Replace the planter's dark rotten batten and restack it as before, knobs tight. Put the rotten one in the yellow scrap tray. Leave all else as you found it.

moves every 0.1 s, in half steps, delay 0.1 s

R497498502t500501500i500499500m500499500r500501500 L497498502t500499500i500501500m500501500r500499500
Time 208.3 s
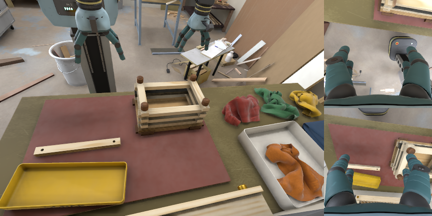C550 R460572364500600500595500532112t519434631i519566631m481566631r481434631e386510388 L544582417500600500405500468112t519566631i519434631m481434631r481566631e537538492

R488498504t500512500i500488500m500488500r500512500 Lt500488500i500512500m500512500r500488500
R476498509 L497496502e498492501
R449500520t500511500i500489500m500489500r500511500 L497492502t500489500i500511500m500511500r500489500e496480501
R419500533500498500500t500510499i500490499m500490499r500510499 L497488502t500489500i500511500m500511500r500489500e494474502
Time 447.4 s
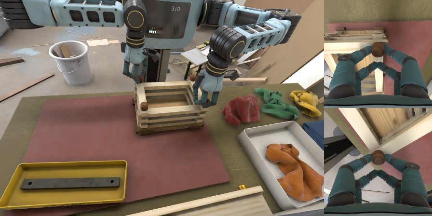C550 R486599376500600499453499412020t519483630i519519631m481505627r481494627e410548373 L548599350501600500506500400018t519517631i519482631m481494627r481505627e609545395

R515498518500642500500 L508498523500640500500
R518498515500640500500 L511498521500640500500
R520498510500640500500e525486485 L515498518500642500500
R521498506499640498500e521482489 L520498514499642498500
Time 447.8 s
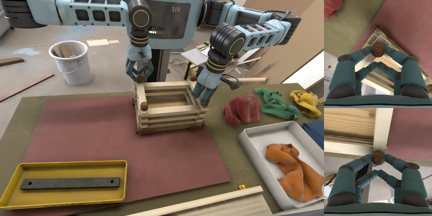C550 R489599378499600499403499478019t519483630i519518631m481505627r481494627e413546371 L549599354500600500428500431018t519517631i519482631m481494627r481505627e612547397

R521498499499642498500e522480490 L520498510499640498500
R520498495499640498500e518484492 L523498505499640498500
R518498490500640500500e521482493 L523498501502640499500
R514498487500640500500 L521498495502640499500
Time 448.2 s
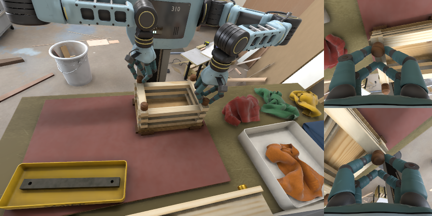C550 R493599377500600500420500559019t519483630i519518630m481505627r481494627e417543369 L553599355501600499400501510018t519517631i519482631m481494627r481505627e615548399

R509498484500642500500 L520498489502640499500
R507498483500642500500 L516498486500640500500
R502498480500642500500 L513498483500640500500e500500500
R497498480500640500500 L508498480500640500500
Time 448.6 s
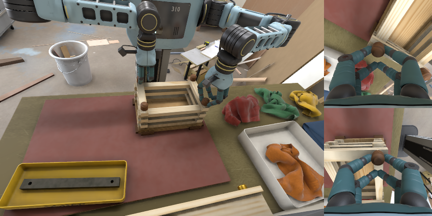C550 R495599374499600500493500600019t519483630i519518630m481505627r481494627e419541368 L557599353500600500442501582018t519517631i519482631m481494627r481505627e616550401

R492498482498640501500e492486507 L504498480500642500500
R486498484498640501500e489486510 L499498479500642500500
R483498487498642501500e483486512 L493498479500640500500
R480498492499630498500e482490515 L488498483500630500500
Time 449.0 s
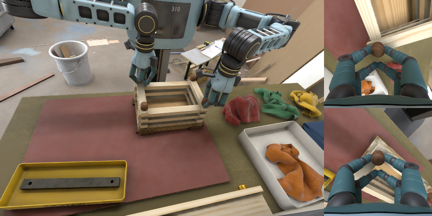C550 R494599370499600500571500571019t519483630i519518631m481505627r481494627e418539370 L558599349500600500525500597018t519517631i519482631m481494627r481505627e615550400

R486498496500588500500 L490498491500588500500
R492498501500542500500
hold
Rt500511496i500484494m500496498r500505498
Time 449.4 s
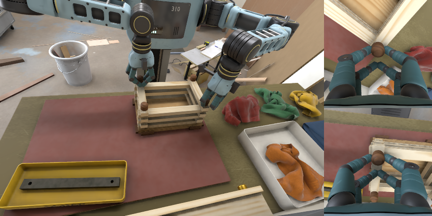C550 R492599369500600500596500528019t519483630i519518631m481505627r481494627e415537371 L556599347500600500568500574018t519517631i519482631m481494627r481505627e613550398

Rt500507498i500490497m500501501r500499501
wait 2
Ri500489496
R497498503
hold
L497498503500502500500
Rt500508498i500487496m500498499r500502499
Rt500509497i500484494m500496498r500504498
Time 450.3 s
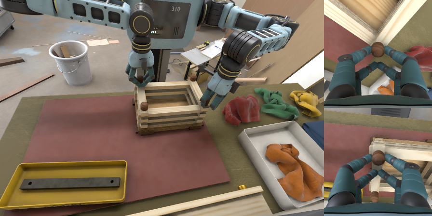C550 R491599369500600500596500528021t519483631i519519631m481507628r481492628e415537372 L556599347500600500568500573018t519517631i519482631m481494627r481505627e613550398

Rt500507498i500488496m500498499r500502499 Lt500484494m500511495
Rt500503499i500494498m500499500r500501500 Lt500492498i500513496m500505498r500495498
Rt500499500i500501500m500501500r500499500 Lt500501500i500499500m500499500r500501500
Rt500497500i500502500m500503500r500497500 L499498503499498498500t500502500i500497500m500498500r500502500
R499498503500498500500t500496500i500504500m500505500r500495500 Lt500504500i500496500m500496500r500504500
R501500504500478500500t500493500i500507500m500512502r500488502 L501498504500478500500t500507500i500493500m500490502r500512502
R508500506500450500500t500495500m500513503r500488502 L505498509498448501500t500507500i500495500m500488503r500514503
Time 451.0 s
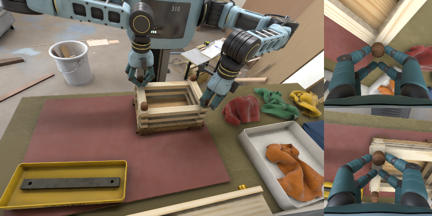C550 R491599369500600500596500529026t518480631i519522631m481509628r481490628e415537372 L556599347500600500568500574024t519520631i519480632m481491627r481507627e613550398

R513500508500414500500i500502500m500512503r500489502 L507500515498414501500t500503500m500488503r500513503
R517498513500386500500i500499500m500508502r500493502 L509500520498386501500i500500499m500491502r500509502
R515498518500368500500m500505501r500495501 L506500523500370500500r500506501
R511500521500362500500i500498500e516508490 L500498525501362502500
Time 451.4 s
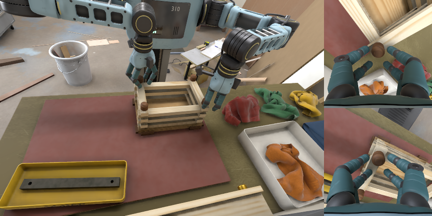C550 R493599370500600500574500567035t518475631i519527631m481522631r481478630e417539370 L557599349500600499529501596034t519525631i519475632m481479630r481521630e615550399

R506500523500360500500e513506494 L496498525500360500500
R502500525500360500500 L489498523498360501500m500499500
R498500526500360500500 L486500520498360501500e501488502
R491500524500360500500 L480500517498360501500
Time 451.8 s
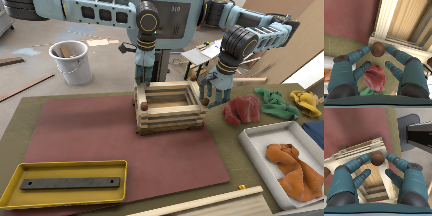C550 R495599374499600500498500600034t518475631i519525631m481524631r481476631e419540369 L557599353501600499448501585033t519525631i519476631m481476631r481524631e616550401

R488498521500360500500 L479500513501360502500
R483498518500360500500 L476498510501360502500
R480500515500360500500e482512508 L476498504500360500500
R479500511500360500500e479508511 L477500499500360500500
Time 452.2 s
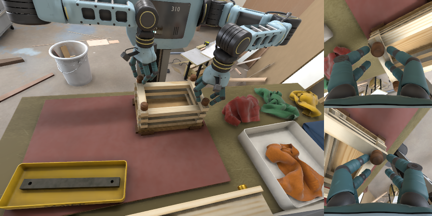C550 R493599377499600500423500564034t518475631i519525631m481524631r481475631e417543369 L553599355501600499401501516033t519525631i519476631m481476631r481524631e615548400

R477500506500360500500 L478500493498360501500
R475498502501360502500 L480500490498358501500
R478500497501360502500 L484498484498358501500e480486486
R478500493501360502500 L488498483500360500500
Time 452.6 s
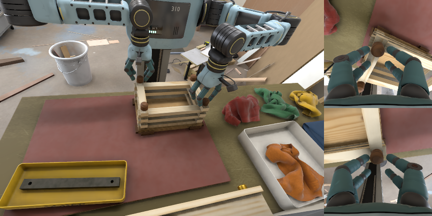C550 R489599378500600499401500484034t518475631i519525631m481524631r481475631e413545371 L549599354501600500424500436033t519525631i519476631m481476631r481524631e612547397

R483500487500360500500 L494498481500360500500
R486498484500360500500e482512510 L497498480498360501500
R489498480500360500500e488508508 L501498478498360501500
R494498481500360500500e491508505 L506498479498360501500
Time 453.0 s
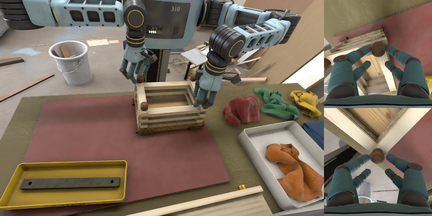C550 R486599376500600499448500415034t518475631i519525631m481524631r481475631e410548373 L548599350501600500499500400033t519525631i519476631m481476631r481524631e609545395

R499500479500360500500e500510500 L511500484498360501500
R506500479500360500500e504512494 L516500486498360501500
R510500480500360500500e516508490 L520500489500360500500
R513498483498360501500e515508489 L523498492500360500500
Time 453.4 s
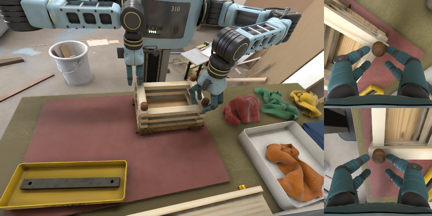C550 R485599372500600500531500405034t518475631i519525631m481524631r481475631e409550373 L549599346500600500575500434033t519525631i519476631m481476631r481524631e609544395

R517500488498360501500e523506486 L525498498498360501500
R521498493500360500500e522506484 L522498503498360501500
R518498496500390500500 L517500507498390501500
R511498501500436500500 L510498505500436500500
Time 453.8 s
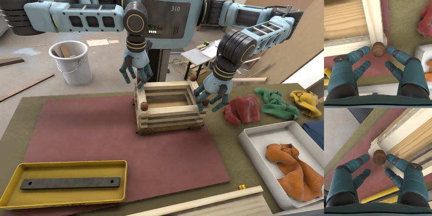C550 R488599369500600500592500461034t518475631i519525631m481524631r481475631e412551371 L553599345500600500599500514033t519525631i519476631m481476631r481524631e610543397

hold
R501500502
hold
Rt500501500i500499500m500499500r500501500 Lt500499500i500501500
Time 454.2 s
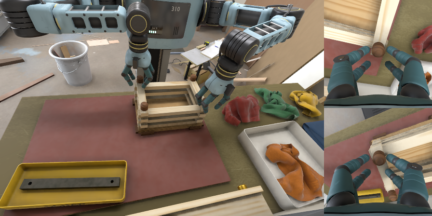C550 R489599369500600500599500488034t518475631i519525631m481524631r481475631e413551370 L555599346500600500591500541033t519525631i519476631m481476631r481524631e611542397

Rt500510500i500489500m500495500r500510500 Lt500491500i500507500m500507500r500493500
Lt500495499i500507499m500507499r500494499
Rt500505500i500495500m500495500r500505500 Lt500495499i500504500m500504500r500496500
Ri500500499m500495500r500504500 Lt500500499i500504501m500504501r500496501
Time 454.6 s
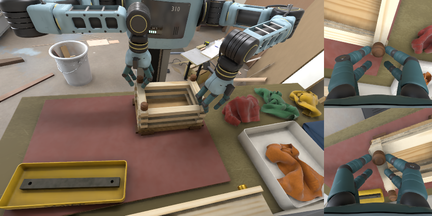C550 R489599369500600500599500488022t518482631i519520632m481521631r481481631e413551370 L555599346500600500591500541024t519520631i519480631m481480631r481520631e611542397

Rm500495500 Li500499500m500503501r500497501
Rt500504499i500492498m500496499r500504499 Lt500501500i500499500m500504500r500496500
Rt500510496i500482494m500488495r500513495 Lt500497499i500506498m500505498r500496498
Rt500515494i500474490m500481491r500520491 Lt500490498i500516495m500513495r500488495
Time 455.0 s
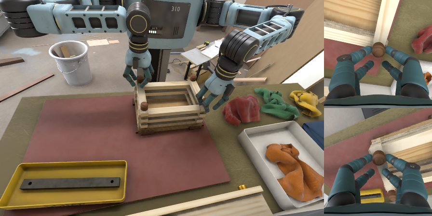C550 R489599369500600500599500488023t518482631i519521631m481516631r481485631e413551370 L555599346500600500591500541024t519521631i519480631m481484631r481517631e611542397

Rt500516493i500472488m500481490r500520490 Lt500485495i500524490m500520490r500480491
Rt500516494m500487494 Lt500485494i500524489m500519491r500481491
R495498504500518500500r500512494 L496498501500520500500t500484494i500525489r500486493
R491498503500550500500 L491498499500550500500
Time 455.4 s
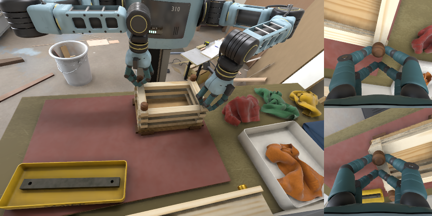C550 R489599369500600500599500488019t518484630i519519631m481507627r481495627e413551370 L555599346500600500591500541019t519518630i519483631m481495627r481506627e611542397

R485498507500586500500 L485498499500586500500r500488494
R480498511500614500500 L481498500500614500500
R480498515500630500500e484488514 L478498503500630500500
R481500519500638500500 L477498508500638500500
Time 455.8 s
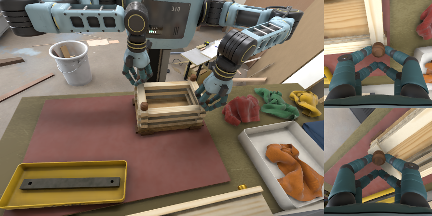C550 R488599370500600500585500447019t518484631i519519631m481507627r481495627e411551371 L553599345500600500600500498019t519518630i519483631m481495627r481506627e610543396

R486498522500640500500 L479498513500640500500
R489500523500642500500 L480500517499642498500e494502496
R493500523500642500500 L486500520501642497500
R498498524500642500500 L489498523501640497500
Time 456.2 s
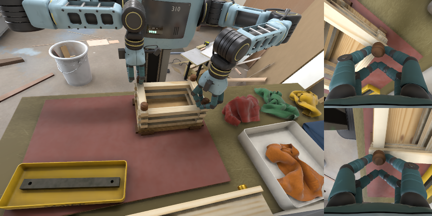C550 R486599373500600499516499401019t518484631i519519632m481507627r481495627e409550373 L549599347500600500565500424019t519518630i519483631m481495627r481506627e609545395

R504500524500640500500e511486494 L493498523502640499500
R508500523500640500500e510482492 L499498523500640500500
R511500520500640500500e516482490 L504498524500642500500
R514500516500640500500e519486487 L508498523500642500500
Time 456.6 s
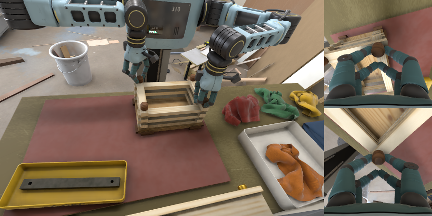C550 R487599376500600499435499424019t519484631i519519631m481507627r481495627e411548372 L548599351501600500484500401019t519518630i519482631m481495627r481506627e610546395

R517500513500642500500e523486486 L513498519500642500500
R518500509499642498500e521484489 L516500516500640500500
R518500504499642498500 L519498513499640498500
R519500500500640500500 L520498508499640498500
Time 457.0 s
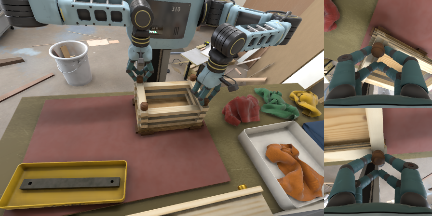C550 R490599378499600499400499499019t519483631i519518631m481507627r481495627e414545370 L550599354500600500415500448019t519518630i519482631m481495627r481506627e613547398

R517500494502640499500 L522498503500642500500
R516500490500642500500e516486492 L523498499502642499500
R513500487499642498500e514484497 L521498493502640499500
R508500485500642500500e508484499 L518498490500640500500
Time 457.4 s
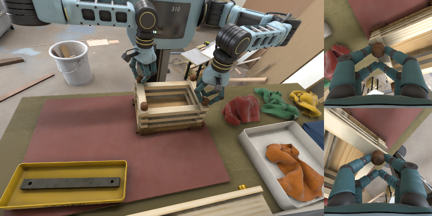C550 R494599376499600500434500575019t518482631i519517631m481507627r481495627e418543369 L554599355501600499405501531019t519518630i519483631m481495627r481506627e616549400

R502498482500640500500e503488501 L514498485500640500500
R498500482500640500500e499490503 L511498482500642500500
R494500481499642498500e494492506 L506498479499642498500
R488500483499642498500e489490510 L501498478500642500500
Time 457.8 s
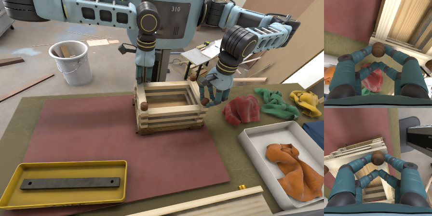C550 R495599373499600500514500599019t518482631i519517631m481507627r481495627e419540369 L557599352500600500462500592019t519518630i519483631m481495627r481506627e616550401

R485500486500642500500 L497498480500640500500
R482500489500640500500 L492498482500640500500
R483500493500612500500 L491498486499610498500
R489500498500564500500 L494498494499564498500
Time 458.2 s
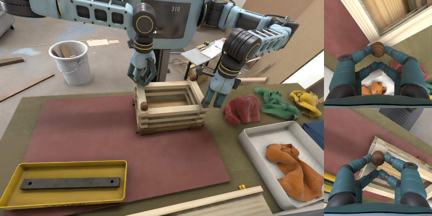C550 R492599370500600500585500553019t518483631i519517631m481507627r481495627e416538370 L557599348500600500545500589019t519518630i519483631m481495627r481506627e614551399

R494498502
R497498503500506500500 L498500501500506500500
hold
R499500503 L501498502
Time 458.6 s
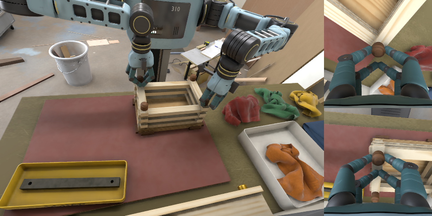C550 R491599369500600500596500527019t518483631i519518631m481507627r481495627e415538371 L556599347500600499569500573019t519518630i519483631m481495627r481506627e613552398

Ri500475489m500489494r500511494 Lt500486495
R499500503500498500500t500508497i500488495m500495497r500505497 Lt500493498i500512496m500506498r500494498
Rt500499500i500501500m500501500r500499500 L501498502500498500500t500501500i500499500m500499500r500501500
R499498503500496500500t500497500i500502500m500502500r500498500 Lt500502500i500498500m500498500r500502500
Rt500495500i500503500m500504500r500496500 L501500502500496500500t500504500i500496500m500496500r500504500
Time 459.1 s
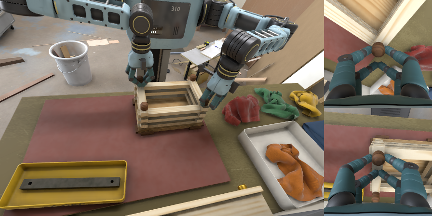C550 R491599369500600500596500527020t518483631i519519632m481507627r481495627e415538371 L556599347500600500569500573020t519519631i519482631m481494627r481506627e613552398

R503500503500478500500t500492500i500507500m500511502r500487502 L502500506500478500500t500506500i500494500m500489502r500511502e501490502
R508500506500448500500t500494500i500507499m500513503r500485503 L505500509500448500500t500507500m500487503r500513503
R513500508500414500500t501497500i500503499m500512503r500486503e516502490 L507498515500414500500t500502500m500487503r500512503
R517498513500386500500m500508502r500491502e517502488 L508498518498386501500m500491502r500509502
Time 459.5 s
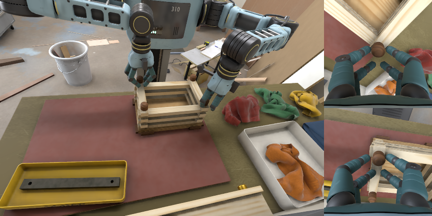C550 R491599369500600500592500539034t518476631i519525632m481516629r481485629e416539371 L556600347500600500559500581032t519525631i519477631m481486629r481515629e614550398

R517498518500368500500i500498500r500495501e517504488 L504500524498370501500m500494501
R512500523500362500500m500503501e511508490 L500500525498362501500
R506500525500360500500 L496498525500360500500r500502500
R502500525500360500500r500499500 L489498523500360500500
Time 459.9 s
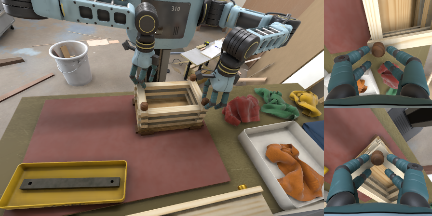C550 R494599372499600500541500591034t519475631i519525631m481523631r481477631e418539369 L558600351500600499488501599033t519525631i519475631m481477631r481523631e616549400

R498500524500360500500 L484498520498360501500
R493500523500360500500 L481500519498360501500
R488500521500360500500e491510503 L479500513498358501500
R484498520500358500500 L478500510499358503500
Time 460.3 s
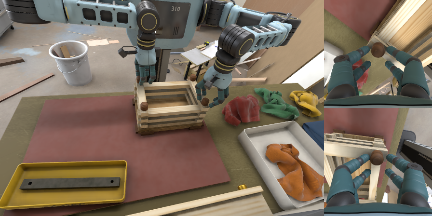C550 R494599376499600500458500591034t519475631i519525631m481524631r481476631e419542368 L555599354501600499417501556033t519525631i519475631m481476631r481524631e616549400

R480498515500360500500 L476498504499358503500
R477500512500360500500 L477498499500360500500e482490485
R477500506500360500500 L478498493500360500500e480486484
R475500502501360502500 L479500488500360500500
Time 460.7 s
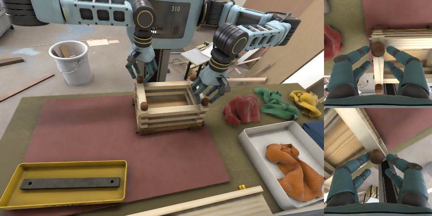C550 R491599378500600499404500527034t519475631i519525631m481524631r481476631e415544370 L551599355501600499404501473033t519525631i519475631m481476631r481524631e614548399

R477498495501360502500 L482498485498360501500
R480500492501358502500e479512511 L488500483498360501500
R483500487500358500500e479510513 L494500481498360501500
R486500484500360500500e487508511 L499500479498360501500
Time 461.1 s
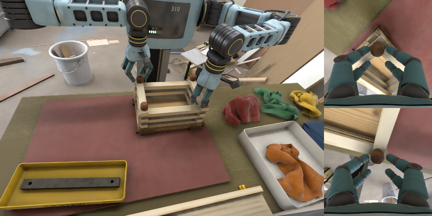C550 R487599378500600500417499444034t519475631i519525631m481524631r481476631e411547372 L548599352501600500458500409033t519525631i519475631m481476631r481524631e610546396

R491498486500390500500 L501498485498388501500
R496498493500436500500 L501498491500436500500
L501498497500476500500
L501500502
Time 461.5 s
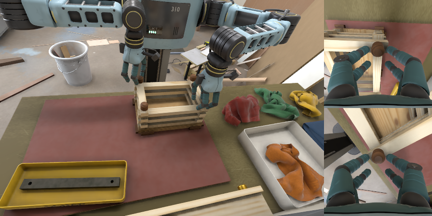C550 R485599375500600500472500404034t519475631i519525631m481524631r481476631e409549373 L548599349501600500525500403033t519525631i519475631m481476631r481524631e609545395

hold
hold
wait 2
R503500501
hold
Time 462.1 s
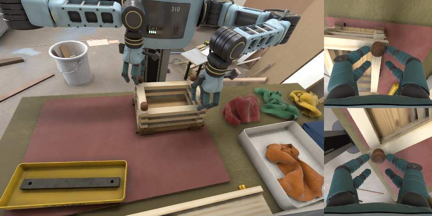C550 R485599375500600500474500404034t519475631i519525631m481524631r481476631e409549373 L548600349501600500527500404033t519525631i519475631m481476631r481524631e609545395

hold
hold
Rt500507500i500493500m500494500r500506500 Lt500494500i500506499m500506500r500494500
Rt500511500i500490500r500510500 Lt500490501i500505500m500510501r500490501
Rt500505500i500495500r500506500 Li500505500m500506501
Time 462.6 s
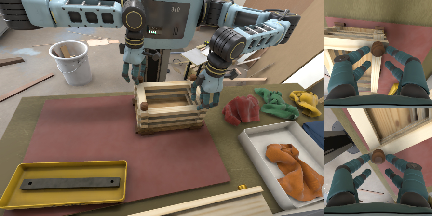C550 R485599375500600500474500404028t519478631i519522631m481522631r481478631e409549373 L548600349501600500527500404029t519522631i519477631m481478631r481522631e609545395

Rt500505500i500499500m500494500r500504500 Lt500495500i500505500m500505500r500496500
Rt500505498i500492497m500493498r500505498 Lt500497499i500501500
R501500502t500513495i500480492m500482493r500517493 Lt500493497i500509497m500509497r500492497
Rt500520491i500469485m500474486r500526487
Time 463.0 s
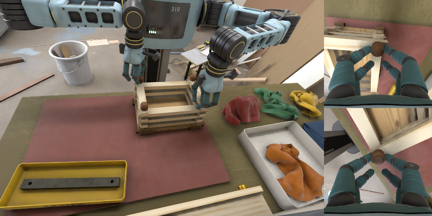C550 R485599375500600500474500404021t519483631i519519631m481515631r481485630e409549373 L548599349501600500527500404022t519518632i519480631m481484631r481516631e609545395

Rt500521490i500467483m500475486r500525486 Lt500492497i500509497
R501498502500506500500t500522490i500467483r500518490 L499498504500506500500i500510497m500505498r500495498
R502498506500530500500 L499498509500530500500t500492497i500511496m500504498r500496498
R504498511500560500500 L498498513500560500500t500491497i500512496m500505498r500495498
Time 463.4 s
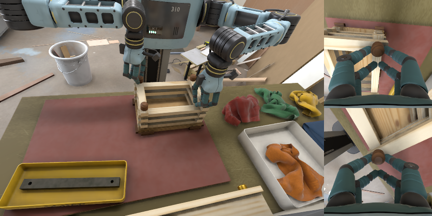C550 R485600375500600500471500404018t519484631i519518631m481505627r481495626e409549373 L548600349501600500525500403020t519517631i519481631m481492628r481508628e609545395

R508498516498592501500 L499498517500590500500t500490497i500513496m500505498r500495498
R512498517498612501500 L503498520500612500500t500489496i500514495m500506497r500494497
R514498516500624500500e516486490 L505498521500622500500t500488496i500516494m500507497r500494497e511502509
R517498513499626498500e516484490 L510500522502626499500i500518493m500508496r500492496
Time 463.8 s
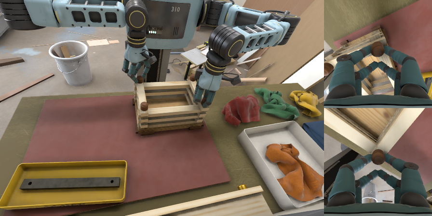C550 R487600377499600499425499433018t519484631i519518631m481505627r481495626e411548372 L548600351501600500470500405019t519516631i519481631m481494628r481506628e610546395

R518498509499628498500e520482491 L513500519502626499500t500487495i500519493m500509496r500492496
R519500506500628500500 L516498516502626499500t500486495i500520492m500509495r500490495
R520498502500628500500 L519498513500626500500t499486494i500521491m500510494
R518498498500628500500 L522498507500626500500t499485494i500522491m500511494r500488494
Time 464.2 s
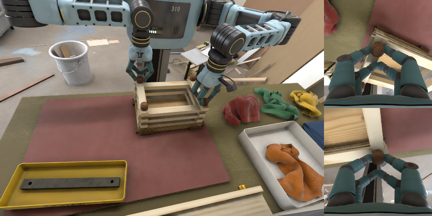C550 R491600378500600500400500505018t519484631i519517631m481505627r481495626e414545370 L550600354501600500412501453018t519516631i519482631m481494627r481506627e612547398

R517498494498628501500 L522498503499626498500t499484493i500523489m500512493r500487493
R514498491498628501500e517484494 L523498501499626498500t500483493i500524489m500513493r500486493
R513498487500628500500e509482497 L521498495499628498500t500482492i500525488m500514492r500485492
R508498485500628500500 L520498491500628500500t500481492i500526488m500515491r500484491
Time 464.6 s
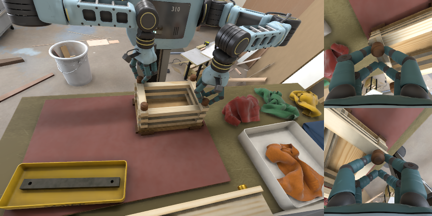C550 R494600377499600500432500573018t518483631i519517631m481505627r481495626e418543368 L554600355501600499404501528018t519516631i519482631m481495627r481506627e615549400

R503498484500630500500 L517498488500628500500t499481491i500527486m500517490r500483490
R499500485498620501500 L512498485500616500500
R497498491498582501500 L507498489499578498500e497500497
L503498495499538498500e494494496
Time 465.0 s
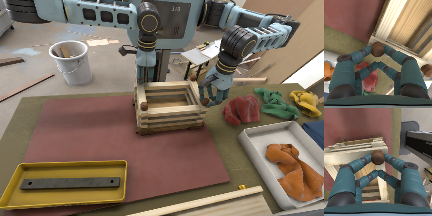C550 R495600373500600500499500600018t518483631i519517631m481505627r481495626e419541368 L557600353500600500448500586018t519516631i519482630m481495627r481505627e616550401

R496498501500512500500 Lt499479491i500529485m500519489r500481489
L498498501t499479490r500481488
Li500530484m500519488
R499500503500500500500
hold
